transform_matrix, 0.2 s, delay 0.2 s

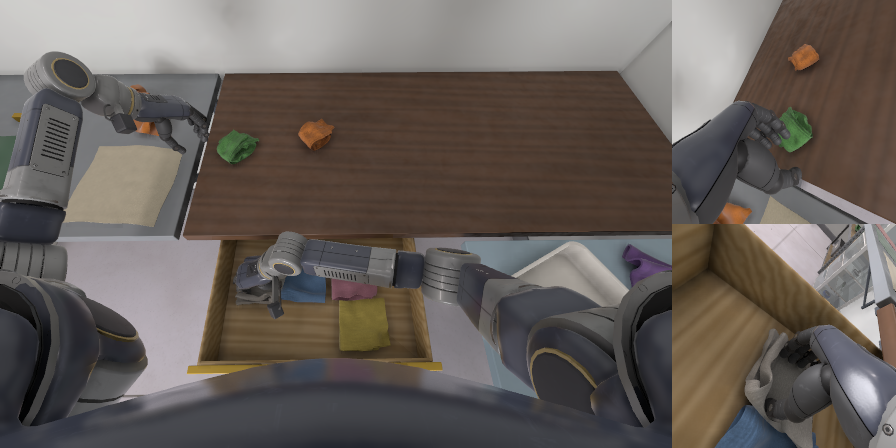R 271 196 694, 0 -5 -100, -1 100 -5, 59, tips 15 10 124, 21 84 125, 4 84 125, -13 84 122, -28 86 110. L 560 342 922, 0 -1 -100, -70 71 -1, 41, tips 15 -19 125, 21 -74 125, 4 -75 125, -13 -75 121, -28 -77 109. Base. Head 0 63. Camera 96 2 1413, 45 0 -89, 0 -100 0
right matrix: -1.000 -0.009 0.002 0.271 -0.009 0.999 -0.047 0.196 -0.001 -0.047 -0.999 0.694; gripper: 0.059; thumb: 0.015 0.010 0.124; index: 0.021 0.084 0.125; middle: 0.004 0.084 0.125; ring: -0.013 0.084 0.122; little: -0.028 0.086 0.110
left matrix: -0.710 -0.704 0.002 0.560 -0.704 0.710 -0.006 0.342 0.003 -0.006 -1.000 0.922; gripper: 0.041; thumb: 0.015 -0.019 0.125; index: 0.021 -0.074 0.125; middle: 0.004 -0.075 0.125; ring: -0.013 -0.075 0.121; little: -0.028 -0.077 0.109
base: 0.000 0.000 0.000
head: 0.001 1.101

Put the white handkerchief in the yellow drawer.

right matrix: -1.000 -0.008 0.002 0.271 -0.008 0.999 -0.048 0.193 -0.001 -0.048 -0.999 0.695; gripper: 0.060; thumb: 0.015 0.009 0.124
left matrix: -0.710 -0.704 0.001 0.560 -0.704 0.710 -0.006 0.342 0.003 -0.005 -1.000 0.922; gripper: 0.040; index: 0.021 -0.075 0.125; little: -0.028 -0.076 0.109
head: 0.000 1.101
